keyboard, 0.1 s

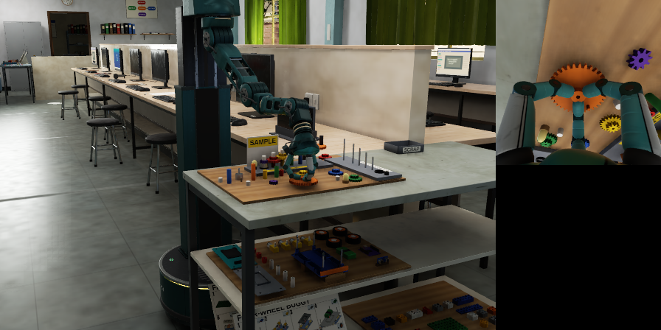R 181 444 1592, 0 100 0, -28 0 96, 16, tips 0 -16 135, 14 8 136, -15 8 136. Base. Camera 1241, 0 24 97, 100 0 0

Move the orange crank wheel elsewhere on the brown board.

> x15
